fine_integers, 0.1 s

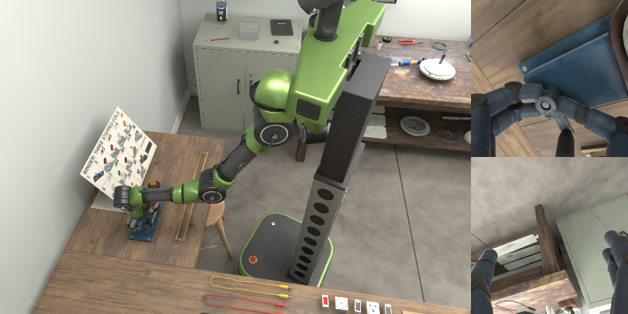R 216 -530 849, 17 -37 -91, 98 12 13, 126, tips 0 -75 146, 12 74 147, -12 74 147. L 536 477 834, 4 23 -97, -21 -95 -23, 11, tips 0 14 127, 12 -15 130, -12 -14 131. Base. Camera -203 943 2175, 33 -57 -76, -87 -49 -1
21631,-53019,84866,18522,20320,-2305,12610,0,-7487,14558,1151,7366,14673,-1151,7367,14673,53613,47724,83437,-28926,3193,-156,1098,0,1402,12680,1152,-1463,13049,-1151,-1350,13062,0,0,0

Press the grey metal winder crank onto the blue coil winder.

21624,-53028,84832,18534,20327,-2289,12610,0,-7483,14560,1151,7361,14675,-1151,7361,14675,53700,47770,83439,-28935,3189,-161,0,0,1502,12680,1152,-1563,13049,-1152,-1450,13062,-10,1,1
